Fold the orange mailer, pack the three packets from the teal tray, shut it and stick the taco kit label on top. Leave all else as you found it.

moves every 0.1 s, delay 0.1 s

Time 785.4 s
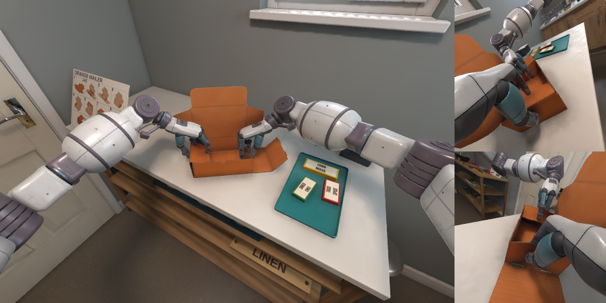C542 R519638394480594473402480503000t520548652i526566655m509556577e611577318 L471630392522598502403522490036t521482653i522406654m509445587e379597296 E498542

L499503501
L499503501t501494500
L499503501t501493499i501505499
L499503501t501493499i501506499
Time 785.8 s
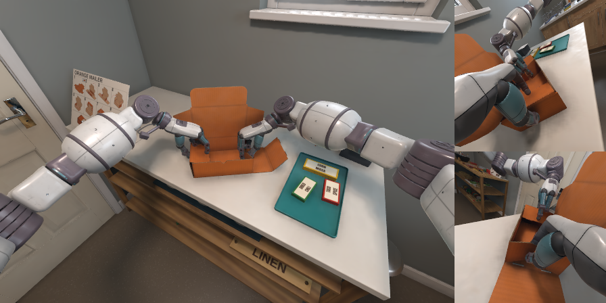C542 R519638394480594473402480503000t520548652i526566655m509556577e611577318 L470631392522598502403522490034t521480653i522406654m509445587e379597296 E498542

L499504501500500499500t501492499i501507499
L499504501t501492499i501507499m500500499
L499504501t501491499i501507499
L499504501t501490499i501507499m500500498
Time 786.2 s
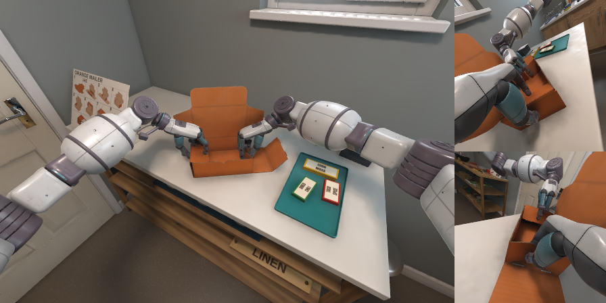C542 R519638394480594473402480503000t520548652i526566655m509556577e611577318 L470631392523597502403523490028t522477653i522411654m509445586e379597296 E498542

L499504501500500499500t501490499i501507499m500500498
Lt501490499i501508499m500500498
L500504500t501489499i501508499m500500498
L500503500500501499500t501489499i501509499m500500498
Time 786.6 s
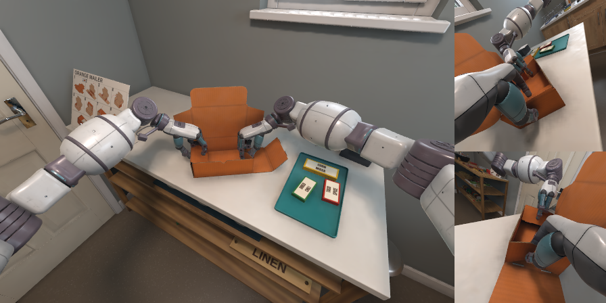C542 R519638394480594473402480503000t520548652i526566655m509556577e611577318 L469632392523597502403523490020t522472652i523416653m509445584e378598295 E498542

L500503501t501488498i501509499
L500503501500500499500t501487498i501510498m500499498
L500503501t501486497i501510498m500499498
L500503501t502485497i502510497
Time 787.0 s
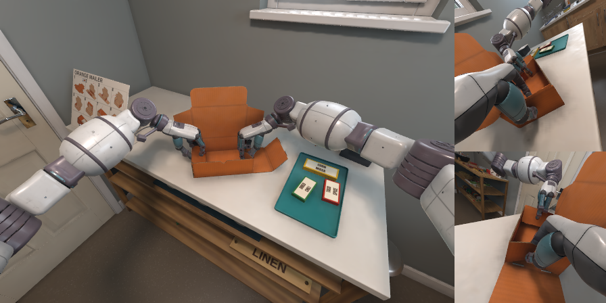C542 R519638394480594473402480503000t520548652i526566655m509556577e611577318 L468632392524597502403524490012t522466652i524423653m509445582e378598295 E498542

L501503501500500499500t502485497i501510498m500500498
L501503501t502486497i501509498
Li501509498
L501503500500500499500i501510497
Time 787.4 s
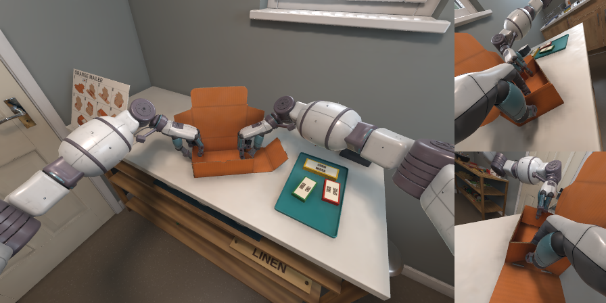C542 R519638394480594473402480503000t520548652i526566655m509556578e611577318 L468633392525597503404525490007t522462652i524426653m509445580e378598294 E498542

L500503500m500499499
L500504501
L500504501500500499500t503486497i502512497
hold
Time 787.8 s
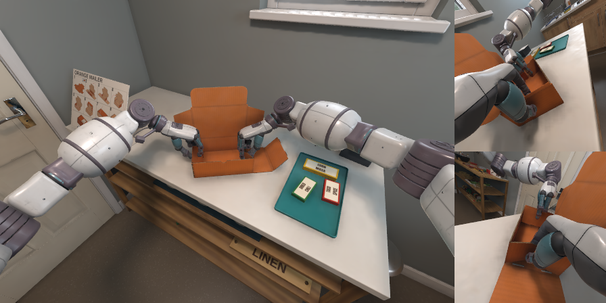C542 R519638394480594473402480503000t520548652i526566655m509556578e611577318 L467633392525597503404526490006t522461652i524425653m509444579e377599294 E498542

L499504500500500499500i502512496
Li502513496
L499504501499500499500
hold
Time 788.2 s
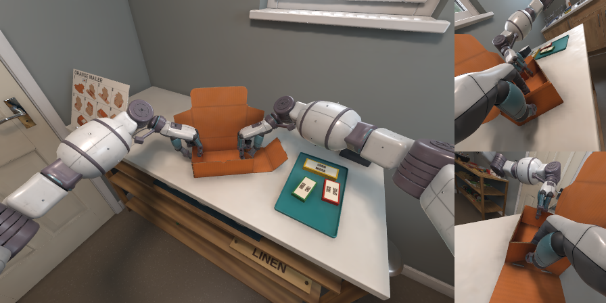C542 R519638394480594473402480503000t520548652i526566655m509556578e611577318 L467633392526596503404527490005t522460652i524425654m509444579e377599293 E498542

hold
L499506500
L499508500
L498510500
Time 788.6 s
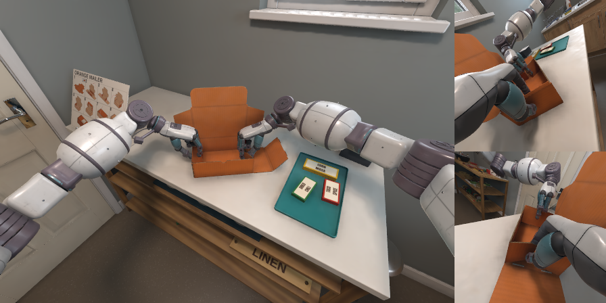C542 R519638394480594473402480503000t520548652i526566655m509556578e611577318 L466633392527596503404527490004t522459652i524424654m509444579e377599293 E498542

L498511501
L498513501t503491498i502514495
L499514501e499501499
L499516501500500502500t501491497
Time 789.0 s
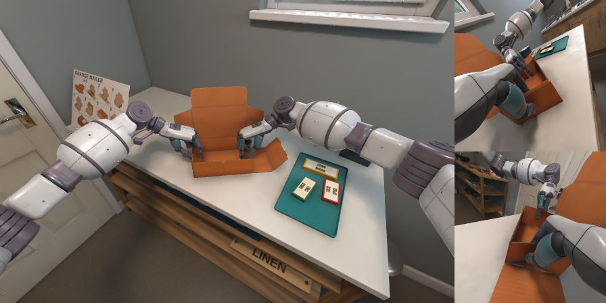C542 R519638395480594473402480503000t519548652i526566655m509556578e611577319 L466634392527596503404528490002t522457651i524424654m509444579e377600293 E498542

L499517501499500504500
L500518501499500504500
L500519501499500505500
L500519501498500505500
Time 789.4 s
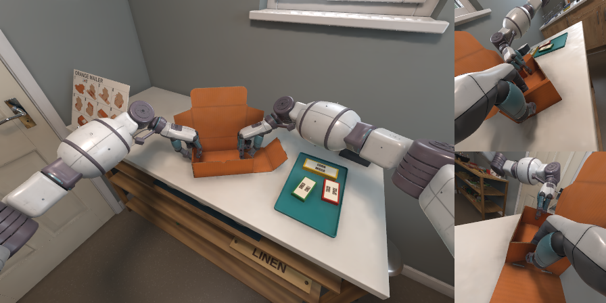C542 R519638395480594473402480504000t519549652i526566655m509556578e610577319 L466635392523597503403524490000t523455650i524427653m509443577e377598294 E498542

L500519501498500505500
L500519500498500505500
L499519500498500505500
L499518500498500504500i501508498
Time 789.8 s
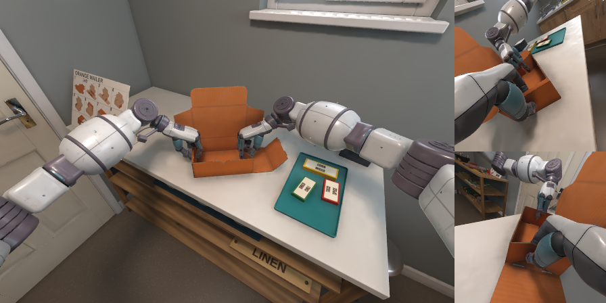C542 R518638395480594473402480503000t519549652i526566655m509556578e610577319 L466635392516599503402516490000t523455650i525430652m509442577e377596296 E498542

Lt500492499i501509498
L498517500498500501500t500491498
L497517500498500501500i502510497
Lt501489497i502511496
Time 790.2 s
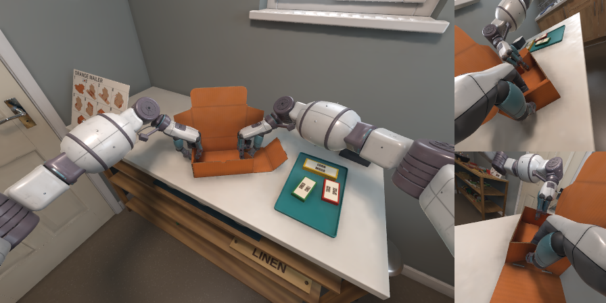C542 R519638395480594473402480503000t519549652i526566655m509556578e611577319 L466635392513599502401513490000t522454650i525430653m509443577e377595297 E498542

L498517500499500501500
L498519500
L498520500
L498523500
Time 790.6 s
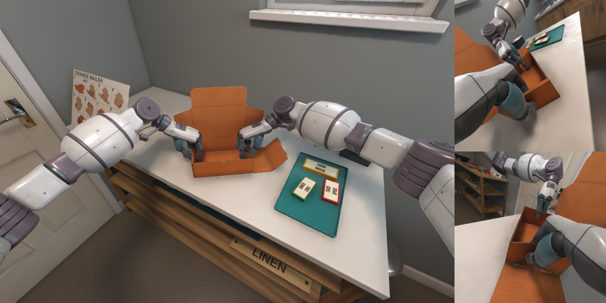C542 R519638395480594473402480504000t519549652i526566655m509556578e611577319 L465635392512599503401512490000t523454650i525430653m509443577e377595297 E498542

L498524500
L497525500
hold
hold
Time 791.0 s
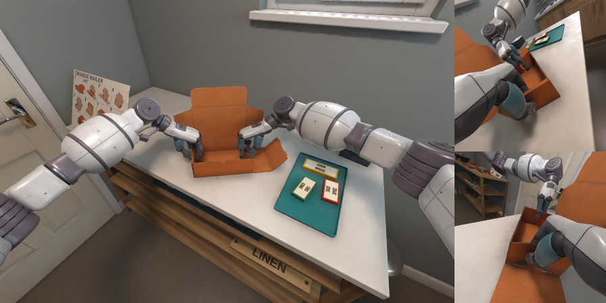C542 R518638395480594473402480504000t519549652i526566655m509556578e610577319 L465636393512599503401512490000t523454650i525430652m509443576e377595297 E498542

hold
hold
R501505504t503505499i501493498 L497521500498500494500t500494498i501506498m500501501
R503504506499499500500t500501500i500499500 L497518500499500487500t500499500i500501500m500500501
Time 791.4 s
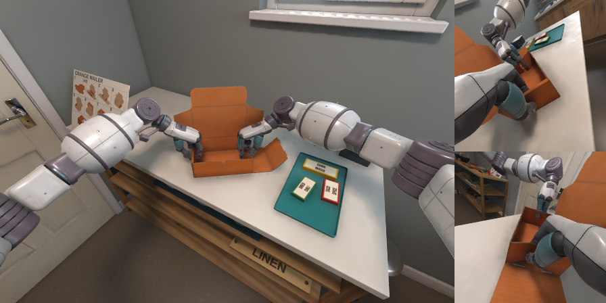C542 R518638395480594473402480503000t519549652i526566655m509556578e610577319 L465636393513599503401513490000t523454651i525430652m509442576e377595297 E498542

R503502508500498500500t500499500i500501500 L496515500500500486500t501500500i500499500
R503500508 L497511500499500488500t501499500
R502498506499499500500t500499500i500501500 L498507501499500491500t501499500i500498500m500501499
R501495504t500499500i500501500 L499502501499499493500t501499499
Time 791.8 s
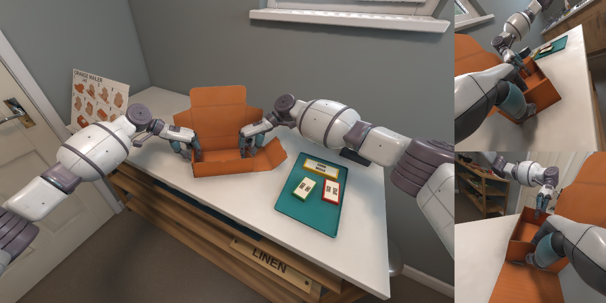C542 R520637396480594473402480502000t519547653i526568655m509555578e610576319 L466635392530595504405530491002t522458651i525429653m509441578e377601292 E498542

R500490502499499499500t500496500i499505500e499490503 L499498500t500504500i499494501m500502500
R501485500500499498500t502490500i499509499m500499506e501487502 L500493500t499512501i498488501m500502504e498495500
R502480499503499498500t502488500i498512499m500498509e507487499 L501488500500500502500t499515502i498487502m500503508
R503477498507498499500t502487501i498513500m500499511e513487496 L501487499500500505500t499510502i498490501m500503510
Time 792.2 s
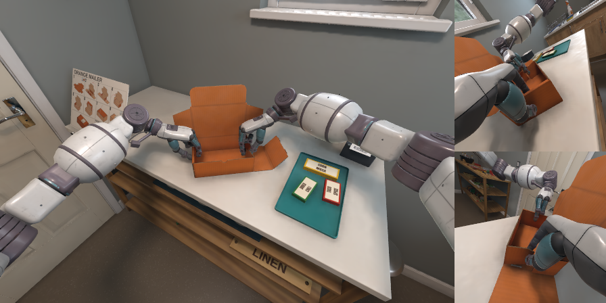C542 R521631396482595473402482500003t519541653i525574655m509555582e610573319 L466632391534594503407534490012t522464652i524421654m509443580e377602290 E498542

R505474497513497500500t501491500i498510500m500498505e521486491 L502487499499500507500m500500507
R506471498517497500500m500499504e525485487 L501482501499500508500i500498500m500500507
R509475499515497501500t501499500m500500503e523488487 L501479500499500509500i500499500m500501504
R513483500510498502500 L502480499498500509500m499501504
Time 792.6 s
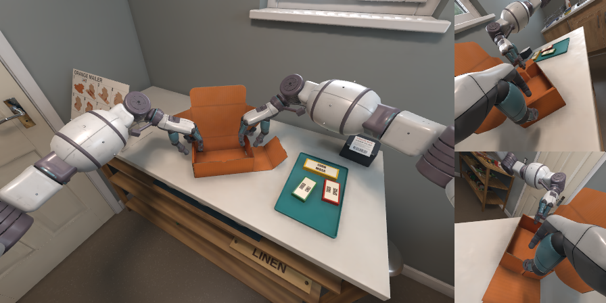C542 R523619397484598492402483492018t521530653i523585655m509553590e618567316 L466625392523597503403524490022t522472653i522413655m509445590e375595294 E498542

R525490504504499503500 L509485500499500510500
R538492508501500504500m500501501 L519494501499500511500
R546497509499500505500e514502489 L534500501498500511500
R547499509499500505500e512501491 L544501501498500510500m500500501
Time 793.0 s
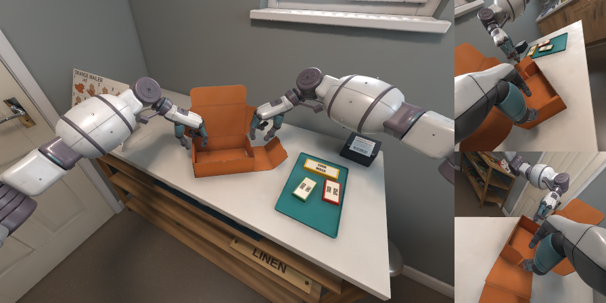C542 R535614399479598499403479490018t521531653i523586655m509554592e626565311 L471620391508600501401508490022t522472653i522413655m508446592e378588300 E498542

R542503508499500505500e509503492 L538505500500500507500
R536508505499500505500 L525513499500500503500
R531513504499500506500 L516526499
R528517504499500506500 L511537499
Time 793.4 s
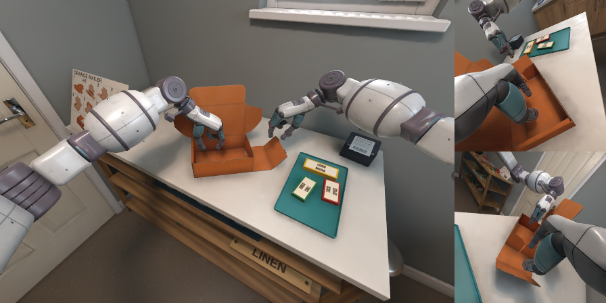C542 R552615402471596498405471490018t521531653i523586655m509554593e630567307 L485623391499600500401499490022t522471653i522412655m508446593e387586308 E498542

R527524504498500507500 L508540500e506516496
R525525503499500507500 L506535500e504512496
R515517501499500504500 L503527500
R504506499500500501500 L500520499
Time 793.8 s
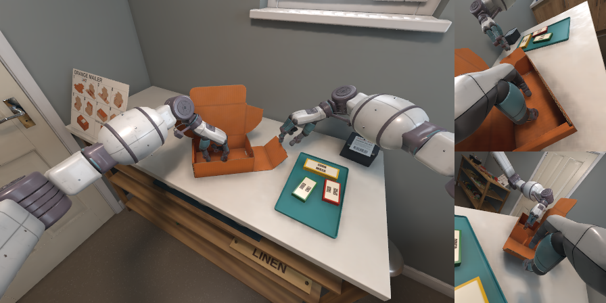C542 R563624403461592496409461491018t521531653i523586655m509554593e630573305 L488639391500600499401500490022t522471653i522412655m508446593e391592307 E498542

L499513499
L499511499
hold
L500508500t500501500
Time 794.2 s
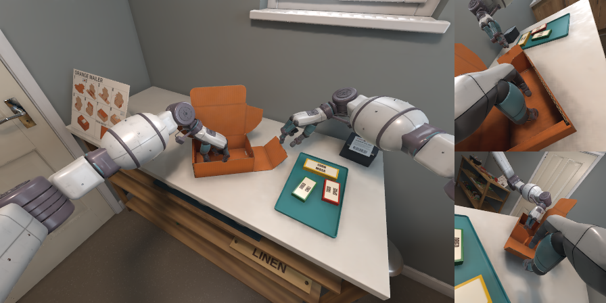C542 R564624403461592496409460491018t521531653i523586655m509554593e630574305 L489643392501600500401501490021t521471653i522412654m508446593e392595307 E498542

hold
hold
Li500499501
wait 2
R499500502
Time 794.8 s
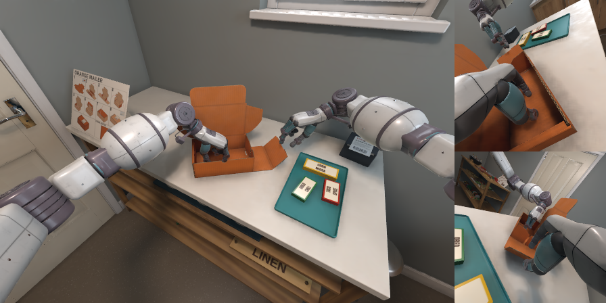C542 R564624403461592496409461491018t521531653i523586655m509554593e630574305 L489643392501600500401501490022t522472653i522413655m508446593e392595306 E498542

Li499498500
hold
Li499497500
hold
R500501505499499500500
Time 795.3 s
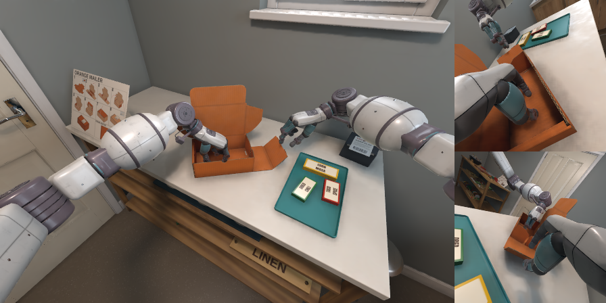C542 R563624403461592496409461491018t521531653i523586655m509554593e630574305 L489643392501600500401501490022t521472653i522413654m508446593e392595306 E498542

R501502512499497501500
R500503513500496501500 L499508500i499497501
R499502508
hold
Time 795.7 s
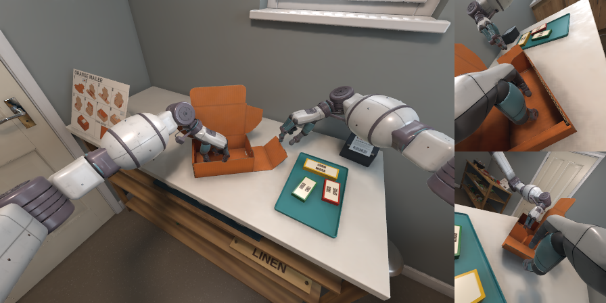C542 R563624407460591494410459487018t521531653i523586655m509554593e625575309 L489643391501600500401501490022t521472653i522413655m508446593e392595306 E498542

hold
hold
hold
R500502501
Lt499500501
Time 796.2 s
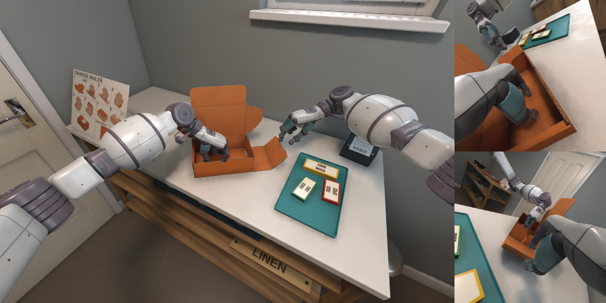C542 R563624407460592495409460487018t521531653i523586655m509554593e624574310 L489643392501600500401501490022t521472653i522413655m508446593e392595306 E498542

R501502501 Li499496501
hold
hold
Lt499502500
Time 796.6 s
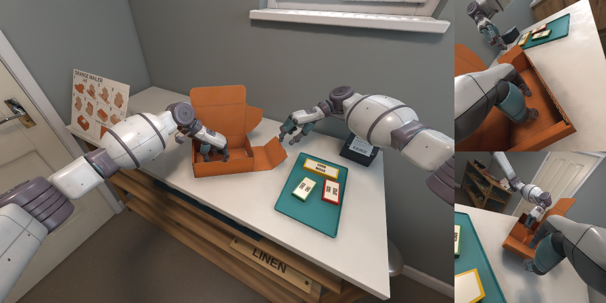C542 R564624407460592495409460487018t521531653i523586655m509554593e624575310 L488643392501600500401501490021t521471654i522413655m508446593e392595306 E498542

R499502502t500502500i500499500
R498504502t500505500i500496500 Lt500502500
R496506501
R494508500t500504500i500496500e499500501 Lt500502500i500496500
R493509500t500504500i501496500
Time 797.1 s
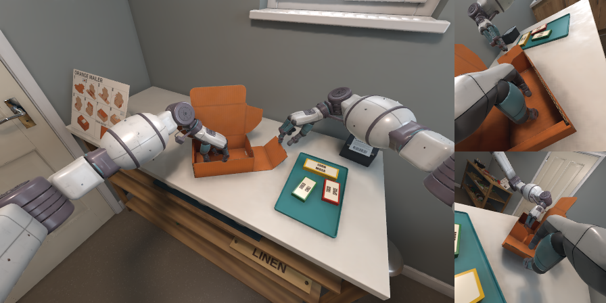C542 R562626407460592494409460487012t522535653i523582655m509554593e624575310 L488643392501600500401501490021t521471654i522413655m508446593e392595306 E498542

R492510501t500504500i501496500
R490513500t500504500i501496500 Li499496500
R489514500t500504500i500496500
R489514499t500504500i500496500
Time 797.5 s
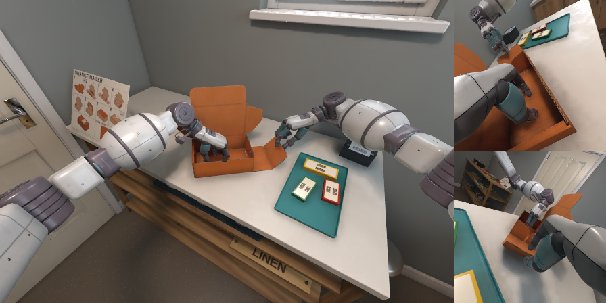C542 R558631407460592494409460487006t522539653i524578655m509554593e622577311 L488643392500600500401500490022t521471653i522412654m508446593e392595306 E498542

R493509500t500504500i500496500 Lt500503500
R498504501t499504500i500496500
Rt499504500i500496500
Rt500504500i501496500 Lt500498500i500499500m500500499
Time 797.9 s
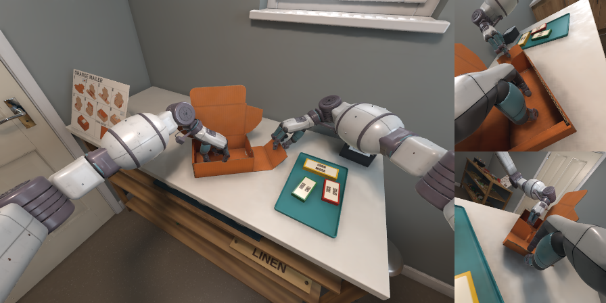C542 R556634406460592494409460487000t521544653i524573655m509554593e621579311 L489643392500600500401500490022t521472653i522412654m508446593e392595306 E498542

Rt500504500i500496500 Lt500494500i500504500m500500497
Rt500505500i500496500 Lt501491499i501507499m500501496
Rt500503500i500496500 Lm500500496
Rt500502499i500498499 Lt501494499i501506499m500500496
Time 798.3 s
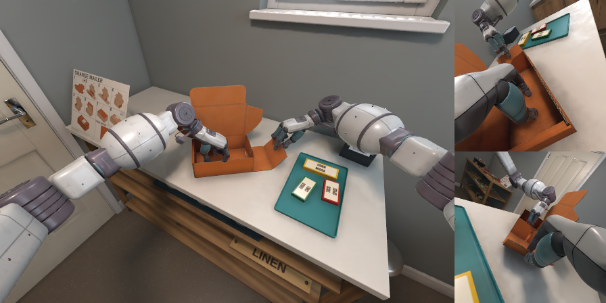C542 R556633406460592495409460487000t521548654i524570655m509554593e621579311 L489643392500600500401500490018t522468653i522414654m508446590e392595306 E498542

Rt501506497i501494497m500500498 Lt500498499i500502500m500500496
Rt501511496i502490496m500499496 Lt500501500i500499501m500500496
Rt501511496i502489496 Li500498501
R499500501m500500496 Lt500502501m500499499
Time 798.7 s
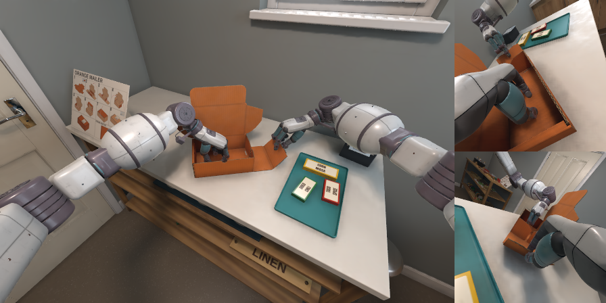C542 R556634406460592494409460487000t521549653i525569654m509554590e621579311 L489643392500600500401500490016t522468652i523417654m508446585e392595306 E498542

R496493500500500498500m500500496 Lm500499502
R492484500500500494500m500500496 Li500496501m500500503
R487477499501500491500m500500496e507479502 Lt500503501i499496501m500500504
R481473499502500489500e506475504 Lm500500503
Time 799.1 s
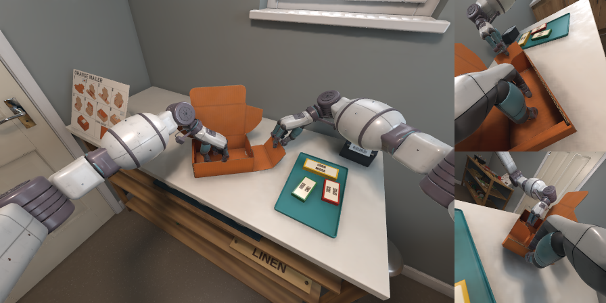C542 R554629406465594495407465487000t521550652i525568654m509553585e622577311 L488643392500600500401500490016t522468653i523417654m508446586e392595306 E498542

R474469498502500487500m500500496e502473507 Lm500500503
R467469497502500486500e497471510
R461471496502500485500 Lm500500502
R457477495502500485500m500501498
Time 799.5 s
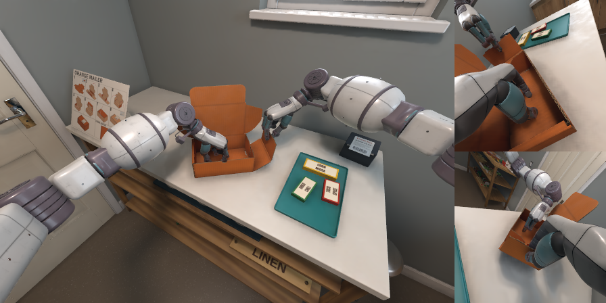C542 R542616404485599498402485487000t522550652i525568654m509554581e623565313 L488643392500600500401500490015t522468653i523417654m508446590e392595306 E498542

R455484495502500486500
R456490495502499486500e475478519 Lm500500501
R461495496501499488500m500502499e475480517
R467499497501500490500e476486515
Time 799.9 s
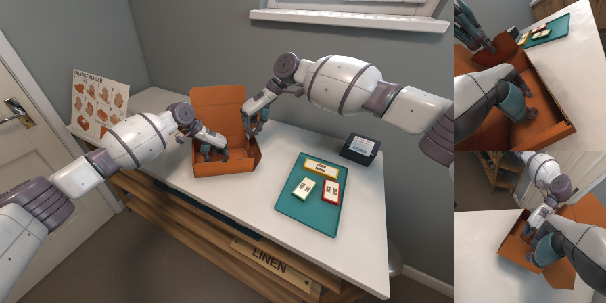C542 R524610402507600501401507486000t522550652i525569655m509555580e615555321 L488643392500600500401500490015t522468653i523417654m509446591e392595307 E498542

R474503498501500492500e480492511
R479504498501500495500e484495509
R488503500500500498500
R495500501
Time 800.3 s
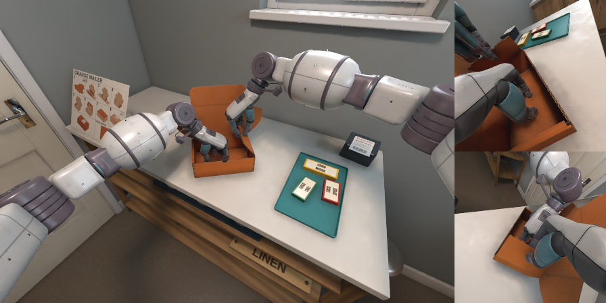C542 R515611400518598502403518487000t521549652i525569654m509556579e606550326 L488643392500600500401500490015t522468653i523418654m509446591e392595306 E498542

Li499495501
R498499500
R500499500t501508498i501492498
R513498502499500506500t500503499i500497499
R528497505498500511500t500499500i500501500
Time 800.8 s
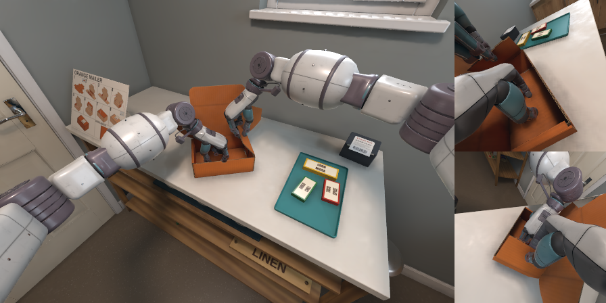C542 R514611400518598502403519487000t521548653i525568655m509556579e605550326 L488643392500600500401500490016t522468653i523417654m509446591e392595306 E498542

R535498506498500513500
R532499505498500512500t500499500i500501500e523512485
R525497505498500511500t500499500i500501500e518508488
R520496504499500510500t501497500i500503500e514507491
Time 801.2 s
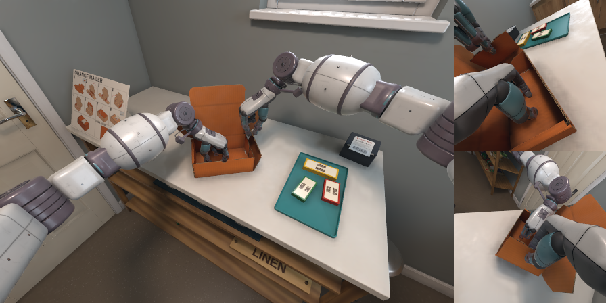C542 R526610402502600500401502486000t521547653i525570655m509556579e615556320 L488643392500600500401500490016t522468653i523417654m509446591e391595306 E498542

R518496503499500509500t500493500i499507500m500498503
R519496504498500509500t500489500i498511500m500499504
R522497504498500511500t500488500i498512500m500499509
R526498504498500512500t500487500i498513500m500500506
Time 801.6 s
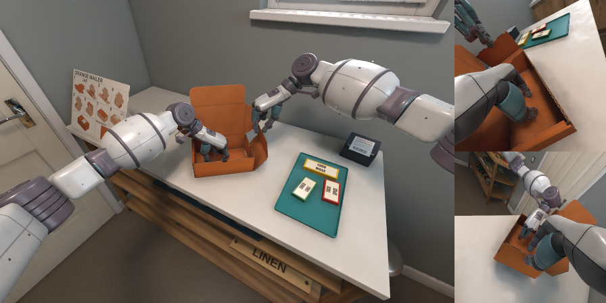C542 R534607403487599498402487486004t521541653i524576655m509555581e621559316 L488643392500600500401500490016t522468653i523417654m509446591e392595307 E498542

R530499504497500514500t500488500i498512500
R530499503497500515500t500488500i499512500m500500503e510513490
R519501502498500509500t500489500i499510500
R506500502500500503500m499500505
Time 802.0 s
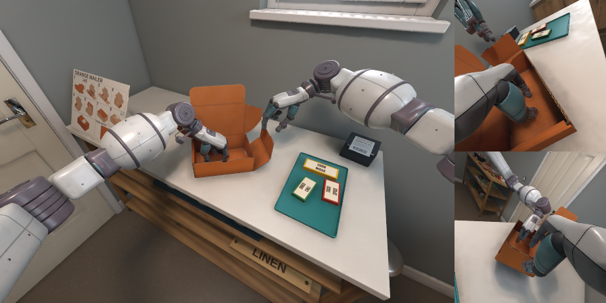C542 R546606404467594495407467487027t521526653i522591655m509555588e626565311 L488643392500600500401500490016t522468653i523417654m509446591e392595306 E498542

R499501502500500500500i500503500
hold
R502503501499500501500m500500501
R513511503499500506500
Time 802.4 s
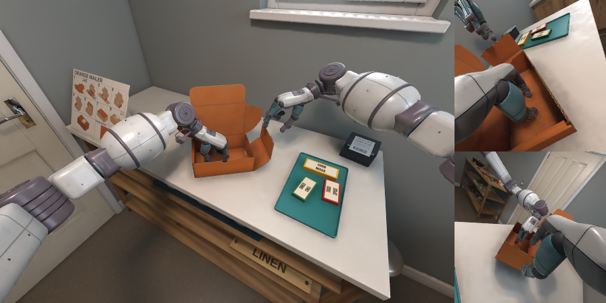C542 R547605404464593495408464487037t521519653i521598655m508555592e626566311 L489643392500600500401500490016t522468653i523417654m509446591e392595306 E498542

R523519506498499512500
R523523507498499514500
R517525506498500514500
R508527503497500513500
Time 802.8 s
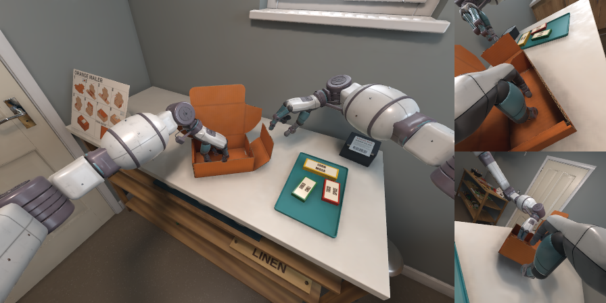C542 R554611406451587493414450487037t521518653i522598655m508555593e624573310 L488643392500600500401500490016t522468653i523417654m509446591e392595306 E498542

R502529501497500513500e481530502
R494530501498500512500e477535501
R489529500498500510500e478532501
R483517498499500507500e484525499
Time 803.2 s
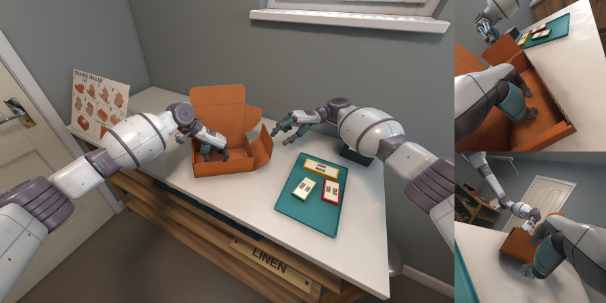C542 R555622406435575490426434489037t521518653i522598655m508555593e617586311 L488643392500600500401500490016t522468653i523417654m509446591e392595306 E498542

R479503498499500505500e490518497
R473494497499500503500
R469493496500500502500
R467494496
